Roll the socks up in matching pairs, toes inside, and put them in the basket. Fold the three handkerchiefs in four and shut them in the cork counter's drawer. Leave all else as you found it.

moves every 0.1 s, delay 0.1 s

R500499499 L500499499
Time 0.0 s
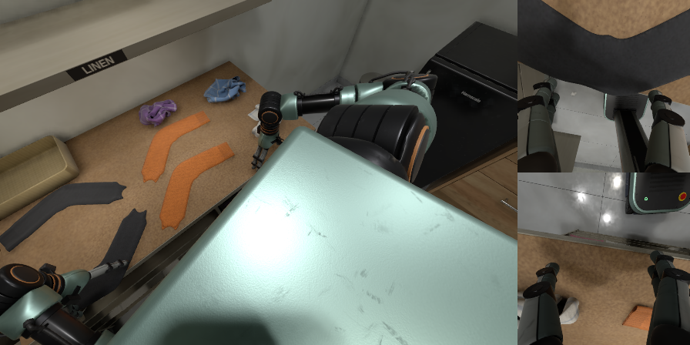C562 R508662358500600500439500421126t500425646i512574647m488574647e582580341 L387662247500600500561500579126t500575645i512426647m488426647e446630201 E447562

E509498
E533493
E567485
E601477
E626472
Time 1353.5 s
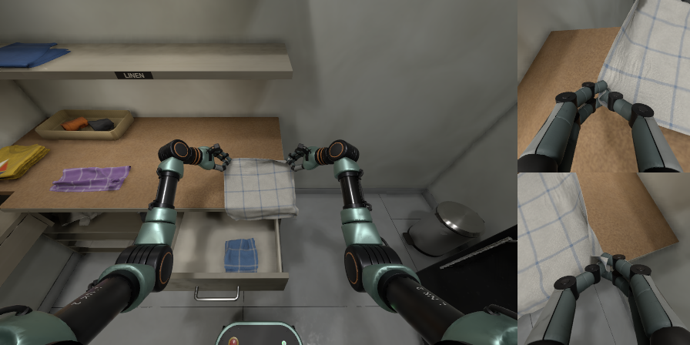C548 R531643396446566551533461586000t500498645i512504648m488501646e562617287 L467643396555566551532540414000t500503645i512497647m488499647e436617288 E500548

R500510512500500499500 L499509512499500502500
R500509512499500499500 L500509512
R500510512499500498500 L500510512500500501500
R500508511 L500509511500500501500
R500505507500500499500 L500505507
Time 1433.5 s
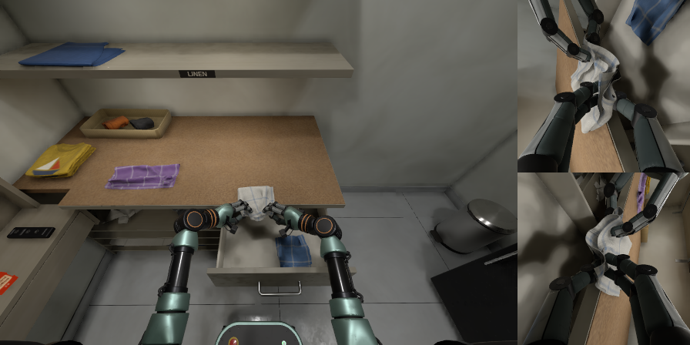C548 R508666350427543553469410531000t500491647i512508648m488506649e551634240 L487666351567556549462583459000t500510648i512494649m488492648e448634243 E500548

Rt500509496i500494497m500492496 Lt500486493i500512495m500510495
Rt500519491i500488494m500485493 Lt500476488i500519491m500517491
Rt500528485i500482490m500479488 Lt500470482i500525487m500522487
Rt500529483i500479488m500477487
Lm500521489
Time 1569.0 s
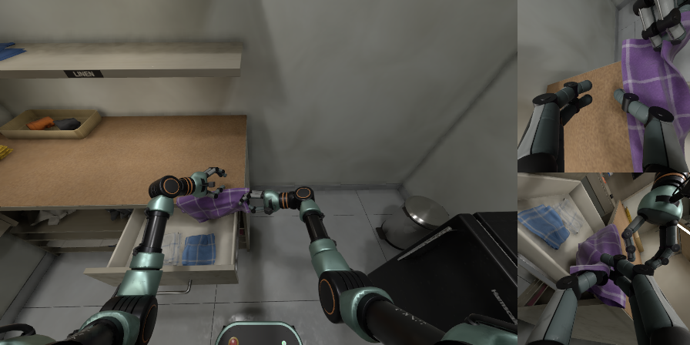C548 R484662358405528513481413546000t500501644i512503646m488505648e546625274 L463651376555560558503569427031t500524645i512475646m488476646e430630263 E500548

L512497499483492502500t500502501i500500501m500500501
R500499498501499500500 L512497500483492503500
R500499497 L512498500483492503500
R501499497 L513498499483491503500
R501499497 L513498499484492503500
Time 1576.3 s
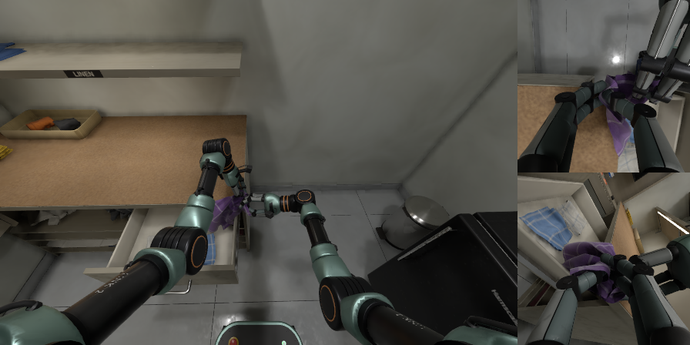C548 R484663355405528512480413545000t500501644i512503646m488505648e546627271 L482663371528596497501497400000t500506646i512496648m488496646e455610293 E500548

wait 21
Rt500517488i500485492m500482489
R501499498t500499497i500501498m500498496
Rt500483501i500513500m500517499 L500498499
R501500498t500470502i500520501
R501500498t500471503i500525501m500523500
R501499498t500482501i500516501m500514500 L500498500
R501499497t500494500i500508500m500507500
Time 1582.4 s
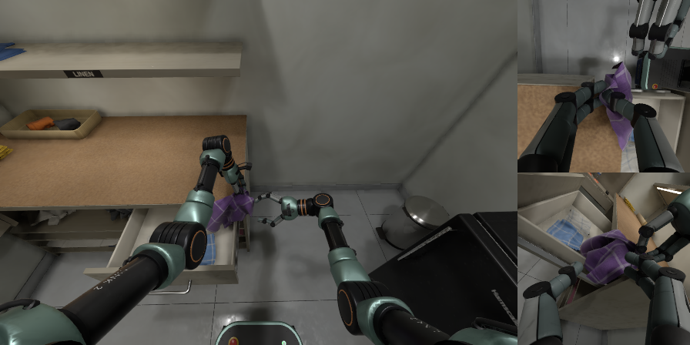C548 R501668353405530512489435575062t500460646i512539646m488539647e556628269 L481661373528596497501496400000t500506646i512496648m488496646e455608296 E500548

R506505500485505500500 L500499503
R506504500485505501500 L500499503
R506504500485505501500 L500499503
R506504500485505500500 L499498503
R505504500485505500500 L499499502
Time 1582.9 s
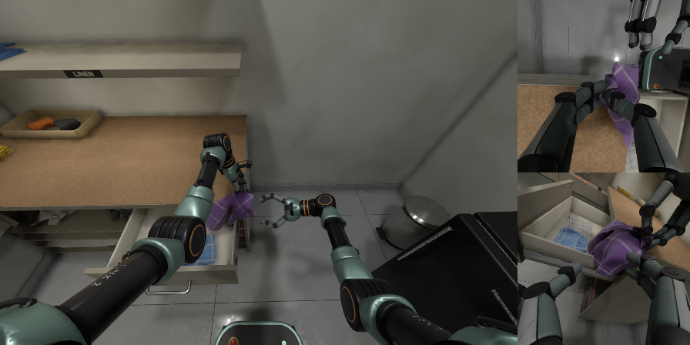C548 R504671353406532512496455589063t500459646i512540646m488540647e558628270 L481661375528596497501496400000t500506646i512496648m488496646e454606297 E500548

R505504500485505501500 L500499502
R505505500485505501500 L500499503
R503505500485506500500 L500498503
R499504500485506500500 L500499502
R497504500484506501500 L500499502
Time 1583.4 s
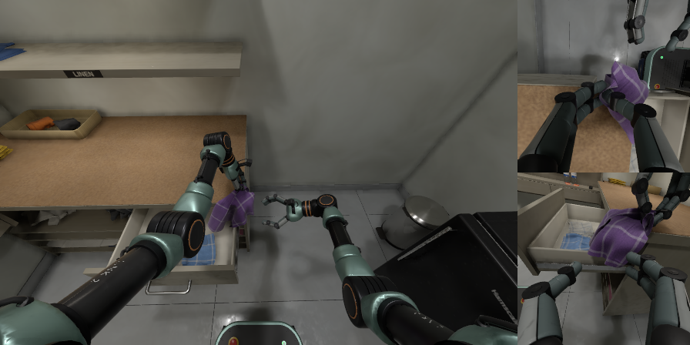C548 R506674354407535512506482598063t500459646i512540646m488540647e559627271 L481661377528596497501496400000t500506646i512496648m488496646e454604299 E500548

R496503501484506501500 L499499503
R497504501484506500500 L499499504
R497504500484507500500 L500499503
R497504500483507501500 L500499502
R497503500484506501500 L500499502
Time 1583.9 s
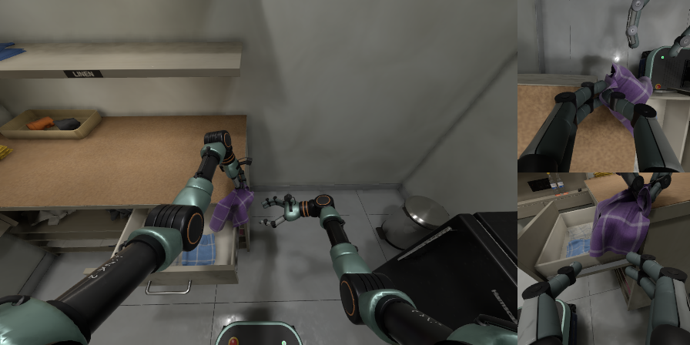C548 R505676355408537512518512598063t500459646i512540646m488540647e558627272 L481661379528596497501496400000t500506646i512496648m488496646e453601302 E500548

R497503501484506500500 L499499502
R497504501485506500500 L499499503
R498502500490504500500
R499500499
hold
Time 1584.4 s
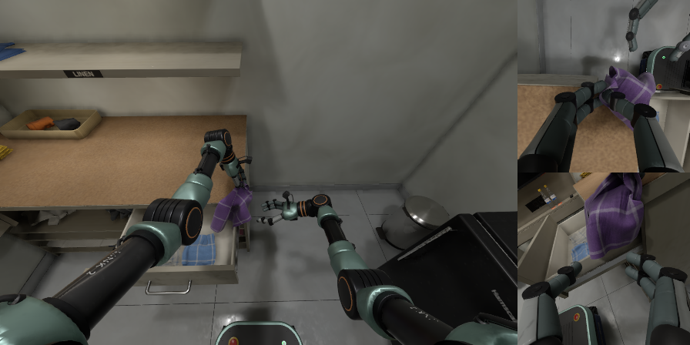C548 R503678355409539511526535590063t500459646i512540646m488540647e557626274 L481662381528596497501496400000t500506646i512496648m488496646e453598304 E500548

hold
hold
hold
hold
hold
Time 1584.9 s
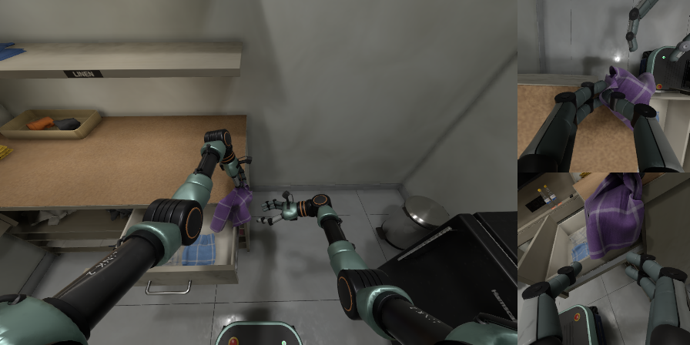C548 R503678355409539511526534590063t500459646i512540646m488540647e557626274 L481662381528596497501497400000t500506646i512496648m488496646e453598304 E500548

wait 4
L497498500
L494498500
L492498501
L492498500
L492498501
L492499500
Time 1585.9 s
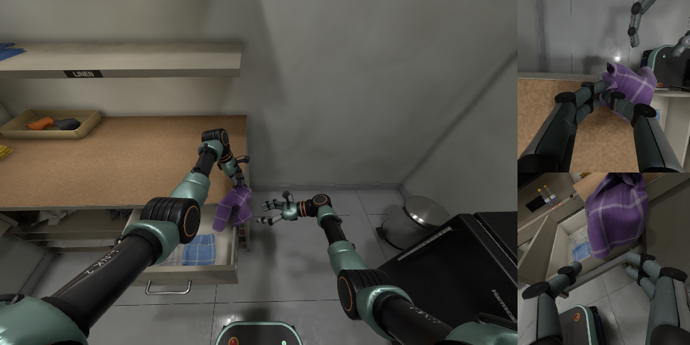C548 R503678355409539511526534590063t500459646i512540646m488540647e557626274 L478661382528596497501496400000t500506646i512496648m488496646e451597305 E500548

L493498501
L493498500
L492498500
L491499500
L492499500
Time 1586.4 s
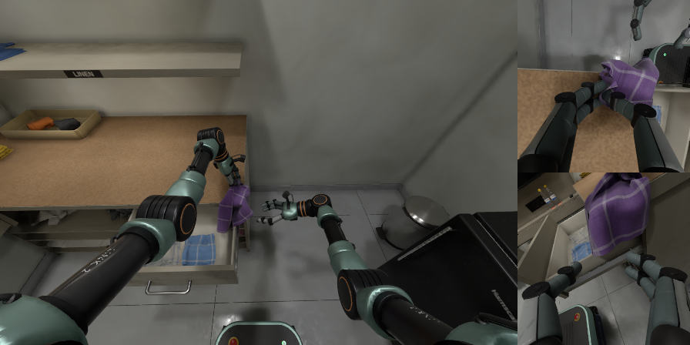C548 R503678355409539511526534590063t500459646i512540646m488540647e557626274 L475661383528596497501497400000t500506646i512496648m488496646e449597305 E500548

L493499500
L493499500
L492498500
L492498500
L493498499
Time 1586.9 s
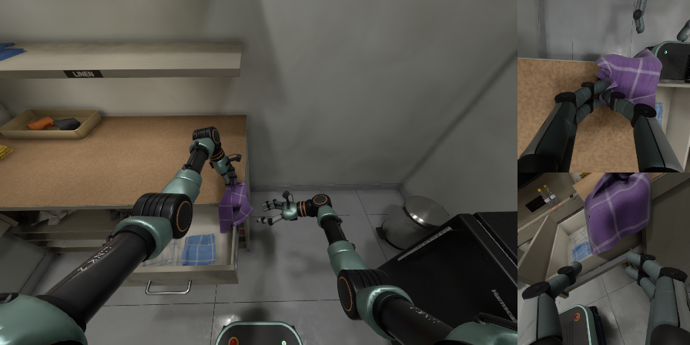C548 R503678355409539511526534590063t500459646i512540646m488540647e557626274 L471661384528596497501497400000t500506646i512496648m488496646e447596306 E500548

L495499499
hold
hold
hold
hold
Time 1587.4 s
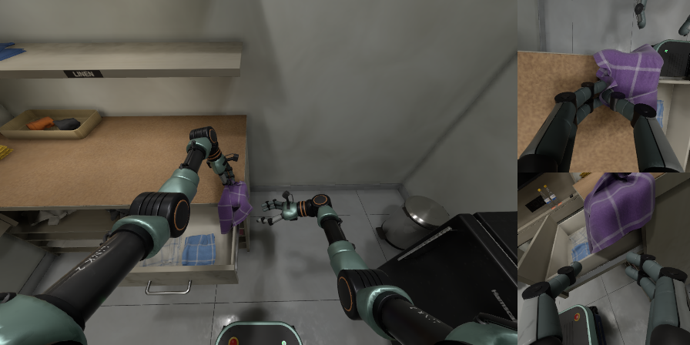C548 R503678355409539511526534590063t500459646i512540646m488540647e557626274 L469662384528596497501497400000t500506646i512496648m488496646e446595307 E500548

L500498498
hold
hold
R505496498501500500500 L502492495502500498500
R510494498502499501500 L504485492503499496500
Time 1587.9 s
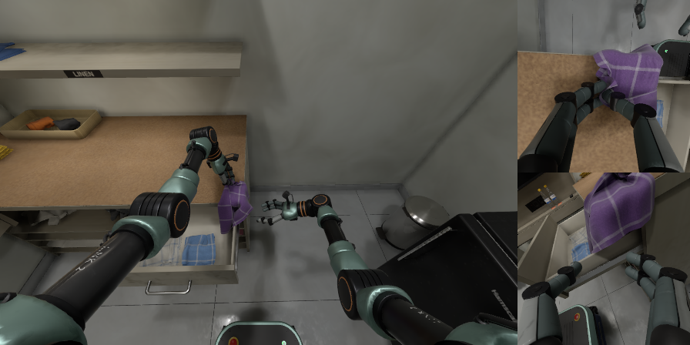C548 R503678355409539511526534590063t500459646i512540646m488540647e557626274 L469661384528596497501497400000t500506646i512496648m488496646e446595306 E500548

R512492498502499501500 L504483490503499496500
R512492498502499500500 L504482490503499496500
R513492498502499500500 L504483490504499495500
R513492499503499500500 L504483490504499495500
R512492499503499501500 L504482491503499495500
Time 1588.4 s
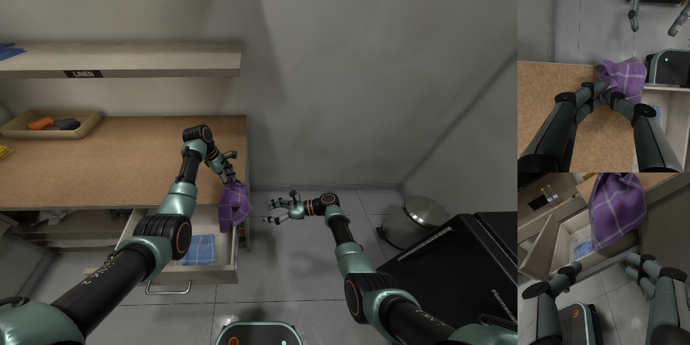C548 R510675355408538511524531592063t500459646i512540646m488540647e561626273 L471653380536593504503503400000t500506646i512496648m488496646e446606299 E500548

R512492498503499501500 L504482491503499495500
R512491498 L504483490503498494500
R511489498503500501500 L505483489504498494500
R511487498504500501500 L505483489504498494500
R511487497503500501500 L505483489504498494500
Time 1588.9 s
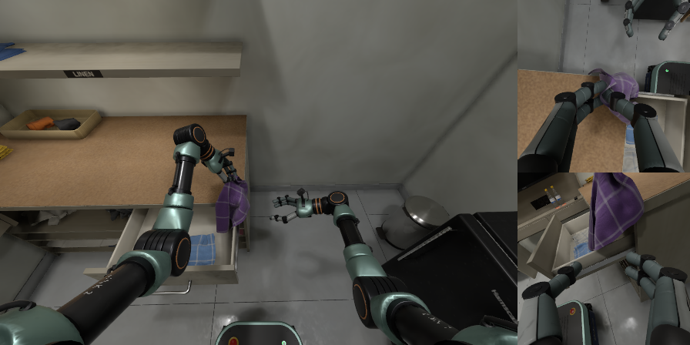C548 R516670354408536512523527594063t500459646i512540646m488540647e565627271 L474644375544589511507510401000t500506646i512496647m488496646e445613292 E500548

R510487497503500501500 L505482489503498494500
R511487497503499502500 L505482489504498494500
R511487498504499502500 L505483489504498494500
R511487499 L505483489504498494500i500512495
R510488498503500501500 L505483490503498494500
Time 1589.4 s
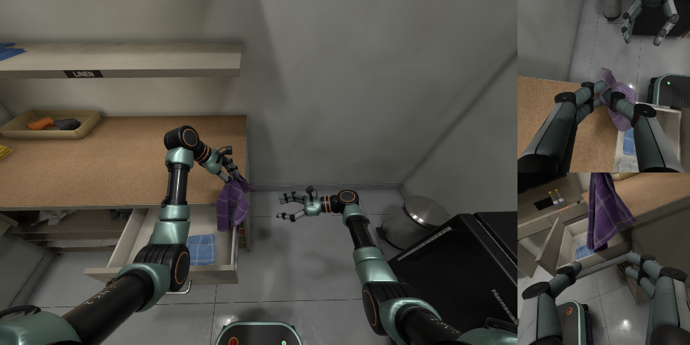C548 R522664354407533514522521595063t500459646i512540646m488540647e570628268 L477635370553583519512515402000t500506646i512496647m488496646e445618286 E500548

R510487498504500501500 L505483489503498494500
R511487497504500501500 L505482489504498494500
R510487497503500501500 L505483489504497494500
R508488498503499502500 L505484489504497494500
R505488499504499502500 L506486488503497493500
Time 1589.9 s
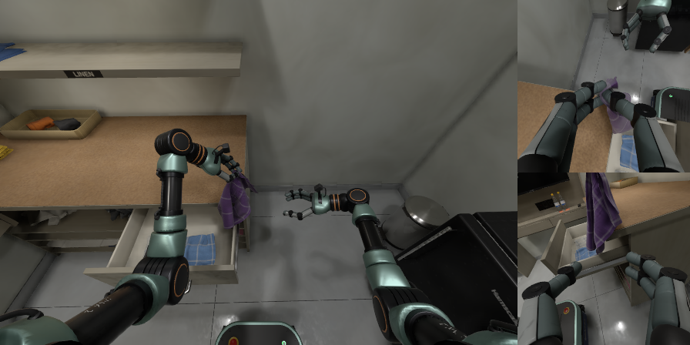C548 R528657353406531515521516597063t500459646i512540646m488540647e575628265 L480625365561574528519521404000t500506646i512496647m488496646e444623280 E500548

R503489499504500501500 L506486488503497493500
R503489498504500501500 L505487487503497494500
R503488498504500501500 L505487487503498494500
R503488498504500502500 L506487488503498494500
R503489498504500502500 L505487488503497493500
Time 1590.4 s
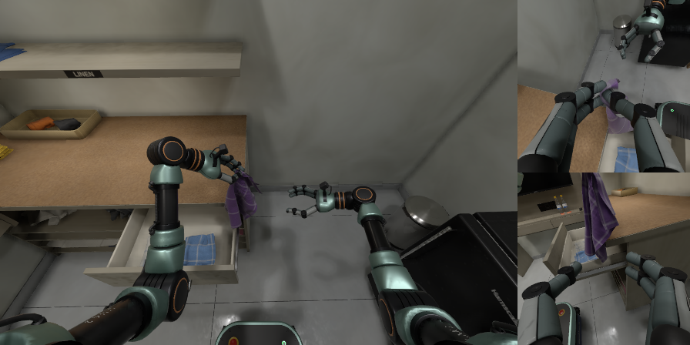C548 R529651353405527517520509597063t500459646i512540646m488540647e578628264 L483619359567565535526523406000t500506646i512496647m488496646e445626274 E500548

R504489498504500501500 L505487488503497493500
R504488498504500501500 L505487487503497494500
R503489499504500501500 L505487488503497494500
R502493499 L503492492502498496500
R500497499 L501497497
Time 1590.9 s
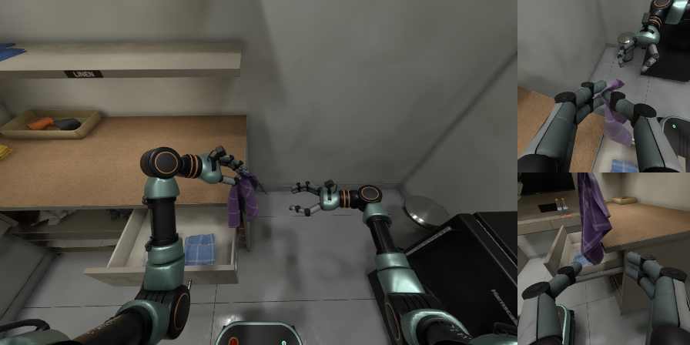C548 R531647353405524519520504598063t500459646i512540646m488540647e580628262 L485613354571557541533525409000t500506646i512496647m488496646e446629268 E500548

hold
hold
hold
hold
hold
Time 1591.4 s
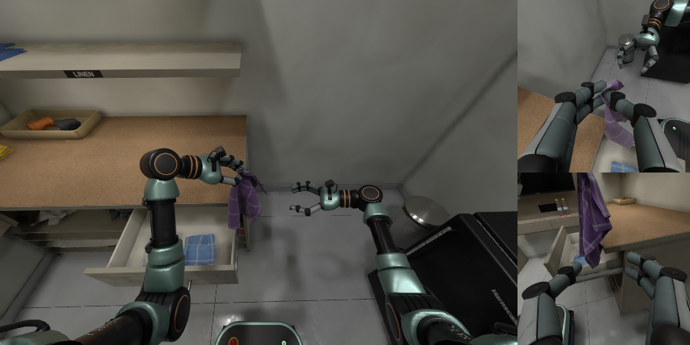C548 R531647352405524519520504598063t500459646i512540646m488540647e580628262 L486613354571556542534525409000t500506646i512496647m488496646e447629267 E500548

hold
hold
hold
hold
hold
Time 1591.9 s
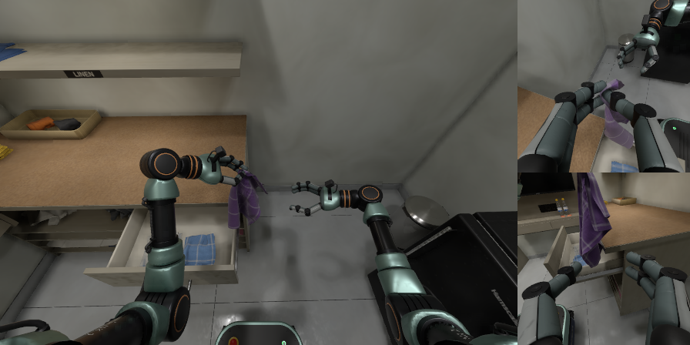C548 R531647352405524519520504598063t500459646i512540646m488540647e580628262 L486613354571556542533525409000t500506646i512496647m488496646e446629267 E500548

hold
hold
hold
hold
hold
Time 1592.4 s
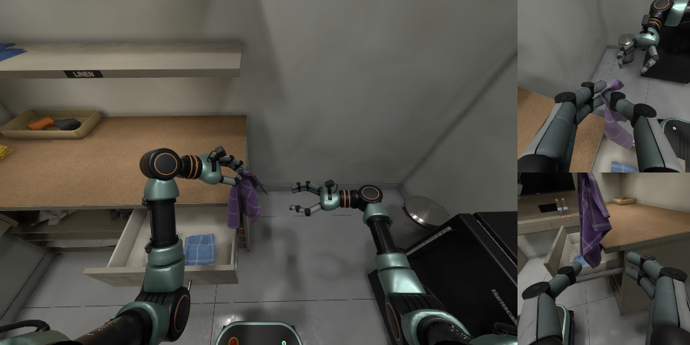C548 R531647352405524519520504598063t500459646i512540646m488540647e580628262 L486613354571556542534525409000t500506646i512496647m488496646e446629267 E500548

hold
hold
hold
hold
hold
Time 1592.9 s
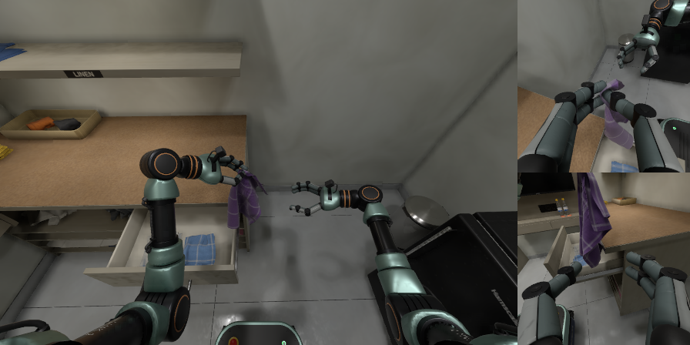C548 R531647353405524519520504598063t500459646i512540646m488540647e580628262 L486613354571556542534525409000t500506646i512496647m488496646e446629267 E500548

hold
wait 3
R497493499501499502500
R495487500501499504500
R494484500501499505500
R494485500501499505500
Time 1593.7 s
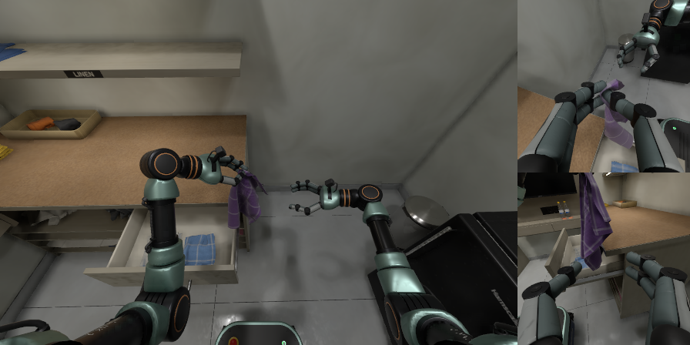C548 R530643353404521518519503598063t500459646i512540646m488540647e579627263 L486613354571556542534525409000t500506646i512496647m488496646e446629267 E500548

R494484500501499505500
R494484500501499505500
R494484500501499505500
R494486500501499504500
R496491499
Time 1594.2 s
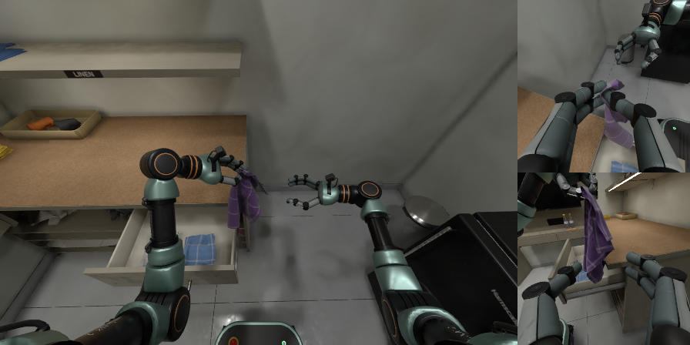C548 R527636353402512517517503598063t500459646i512540646m488540647e578627264 L486613354571556542534525409000t500506646i512496647m488496646e446629267 E500548

R498496499500499501500
hold
hold
R496498501505498497500t500496500i500504500m500504500
R493497503510495493500t500493500i500506500m500506500
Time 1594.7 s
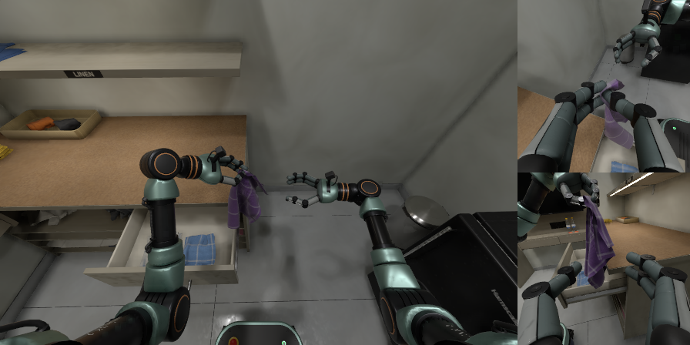C548 R526634353402510516516504599063t500459646i512540646m488540647e578627265 L486613354571556542534525409000t500506646i512496647m488496646e446629267 E500548

R491495504513493491500t500494500
R491496503513493491500
R491496503513493492500
R491496503513493492500m500501500 L500498498
R491496504512494491500
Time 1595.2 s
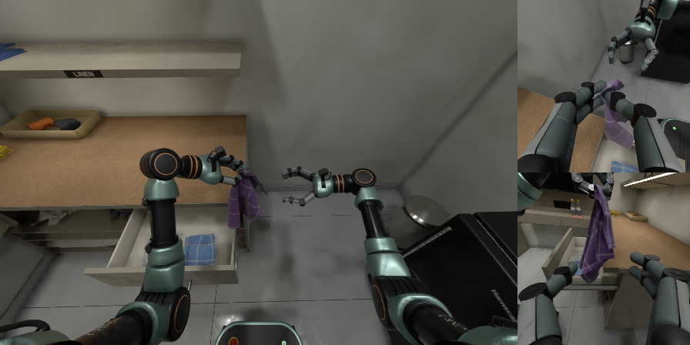C548 R522633355403522507502479598075t500453646i512545646m488545647e573625272 L486613354571556542534525409000t500506646i512496647m488496646e447629267 E500548

R491496504512494491500
R490495503513493491500
R491496503513493491500
R491496504513493491500
R491496503511494492500
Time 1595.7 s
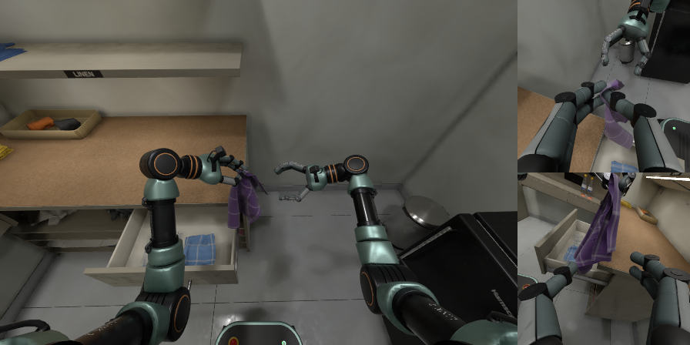C548 R518632357406535503488460591076t500453646i512545646m488546647e569623277 L486612354571556542534525409000t500506646i512496647m488496646e447629267 E500548

R491497502507496495500
R492500500
R493501499
R492501499
R492500499
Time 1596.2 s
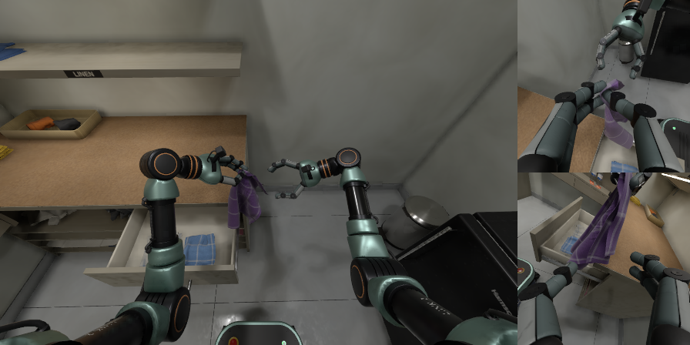C548 R513632359409542501479452585076t500453646i512545646m488546647e565623280 L486612354571556542534525409000t500506646i512496647m488496646e447629267 E500548

R492500499
R493501499
R493501499
R492501499
R493500499
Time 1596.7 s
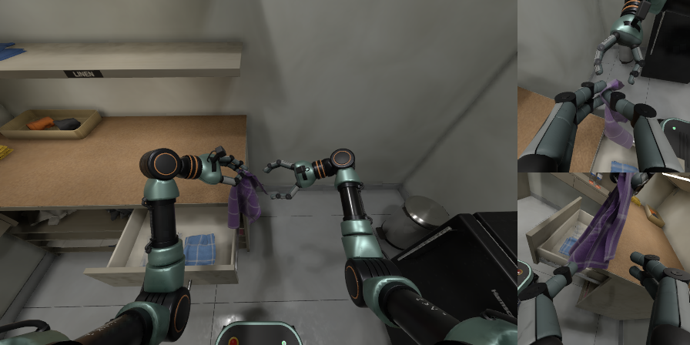C548 R510633359409542501479452585076t500453646i512545646m488546647e561623279 L486612354571556542534525409000t500506646i512496647m488496646e447629267 E500548

R495500499
hold
hold
hold
R498499498
R495499498
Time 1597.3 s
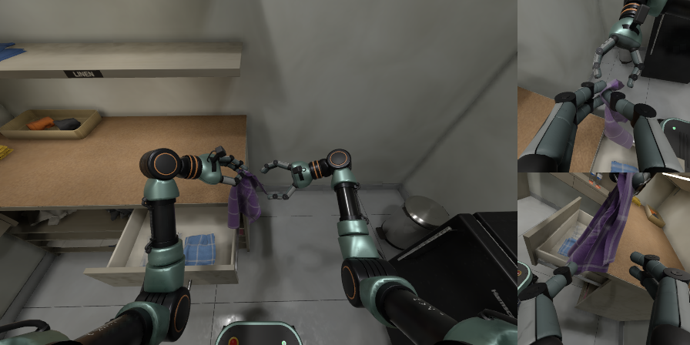C548 R507633359409542501479452585076t500453646i512545646m488546647e559623279 L486612354571556542534525409000t500506646i512496647m488496646e447629267 E500548

R494499498
R494500498
R494500498
R493500499
R494500499
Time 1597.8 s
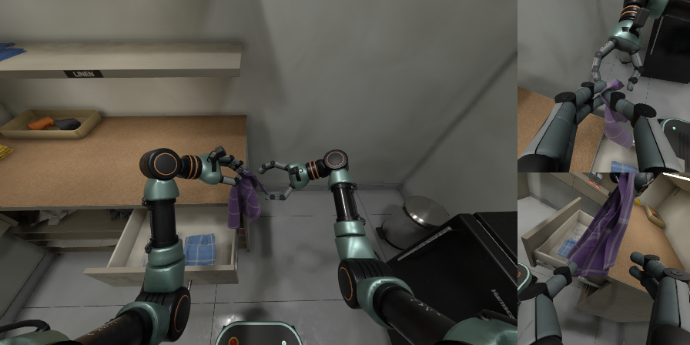C548 R505633358409542501479452585076t500453646i512545646m488546647e558623279 L486612354571556542534525409000t500506646i512496647m488496646e447629267 E500548

R495500499
R496500499
R495501499
R495501499
R495500499
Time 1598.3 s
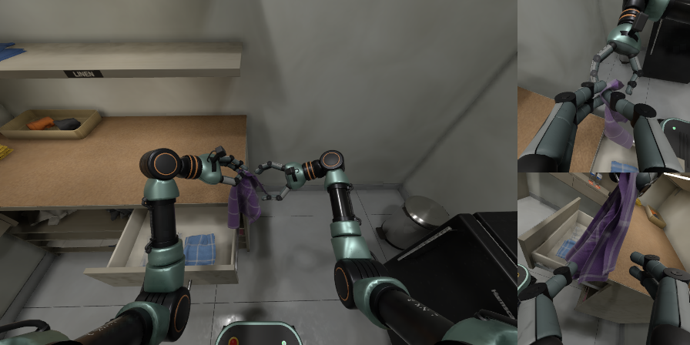C548 R502634358409542501479452585076t500453646i512545646m488546647e555623279 L486612354571556542534525409000t500506646i512496647m488496646e447629267 E500548

R496500499
R496500499
R497500499
hold
hold
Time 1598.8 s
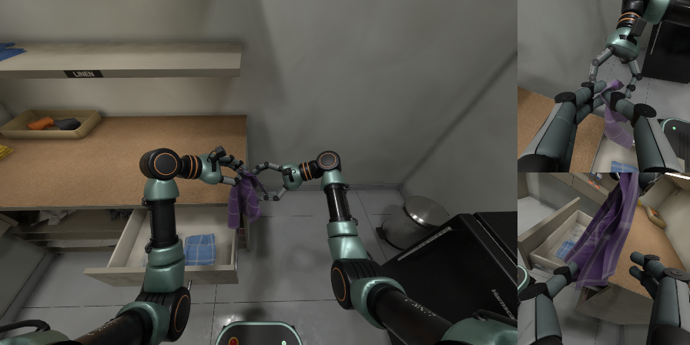C548 R500635358409542501479452585076t500453646i512545646m488546647e554623279 L486612354571556542534525409000t500506646i512496647m488496646e447629267 E500548

hold
Rt500505500i500495500m500495500
hold
Ri500495500m500495500
Rt500505500i500495500m500495500
Ri500495500m500495500
Rt500505500i500495500m500495500
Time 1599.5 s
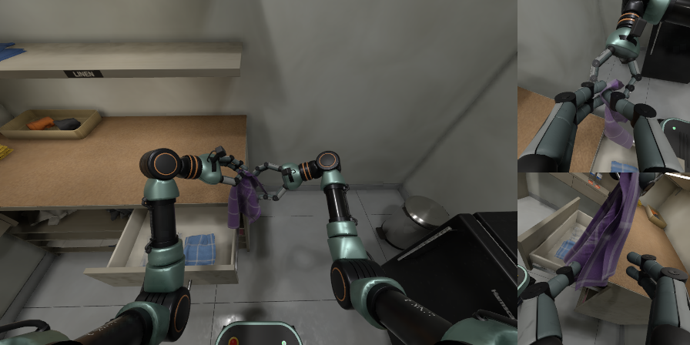C548 R500635358409542501479452585065t500458646i512540646m488540647e554623279 L486612354571556542534525409000t500506646i512496647m488496646e447629267 E500548

Rt500505500i500495500m500495500
Rt500505500i500495500m500495500
Rt500505500i500495500m500495500
Rt500505500i500495500m500495500
Rt500505500i500495500m500495500
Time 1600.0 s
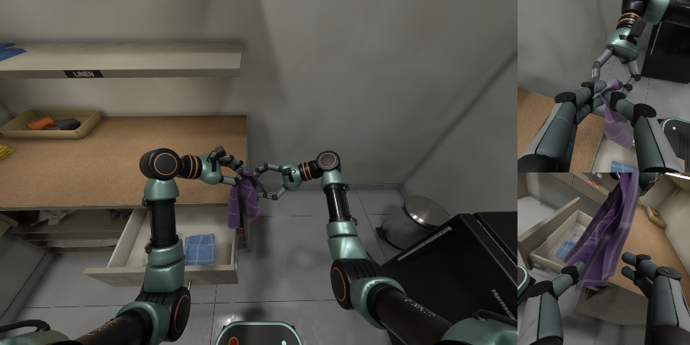C548 R500635358409542501479452585049t500466646i512532646m488532647e554623279 L486612354571556542534525409000t500506646i512496647m488496646e447629267 E500548

Rt500505500i500495500m500495500
Rt500505500i500495500m500495500
Rt500505500i500495500m500495500
Rt500505500i500495500m500495500
Rt500505500i500495500m500495500
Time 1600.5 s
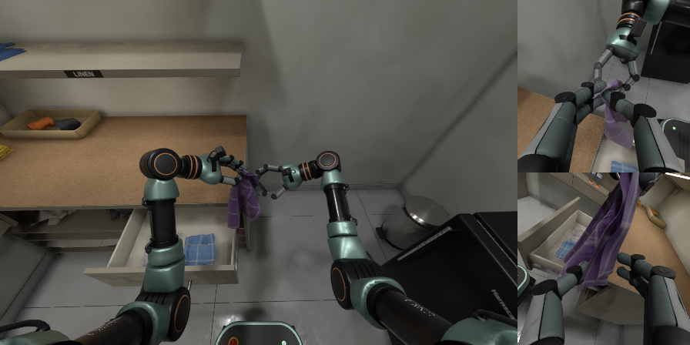C548 R500635358409542501479452585035t500474646i512525646m488525647e554623279 L486612354571556542534525409000t500506646i512496647m488496646e447629267 E500548

Rt500505500i500495500m500495500
Rt500505500i500495500m500495500
Rt500505500i500495500m500495500
Rt500505500i500495500m500495500
Rt500505500i500495500m500495500
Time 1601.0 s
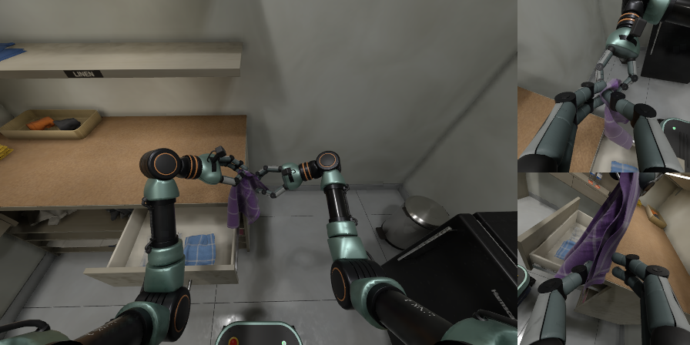C548 R500635358409542501479452585021t500480646i512519646m488519647e554623279 L486612354571556542534525409000t500506646i512496647m488496646e447629267 E500548

Rt500505500i500495500m500495500
Rt500505500i500495500m500494500
Rt500505500i500495500m500494500
Rt500505500i500495500m500494500
Rt500505500i500495500m500494500
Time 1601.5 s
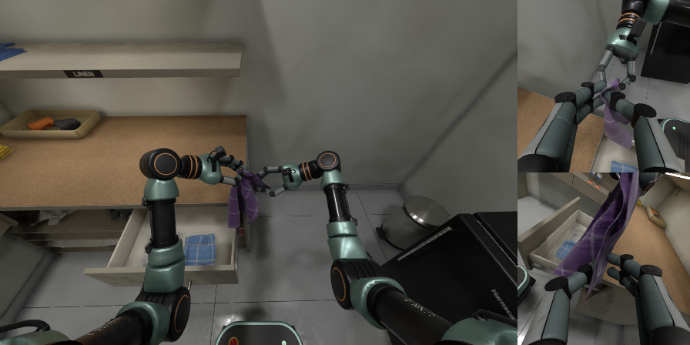C548 R500635358409542501479452585006t500488646i512512647m488511647e554623279 L486612354571556542534525409000t500506646i512496647m488496646e447629267 E500548

Rt500505500i500495500m500494500
Rt500505500i500495500m500494500
Rt500506500i500494500m500493500
Rt500507499i500493499m500494499
Rt500508497i500494498m500493497 L500499499
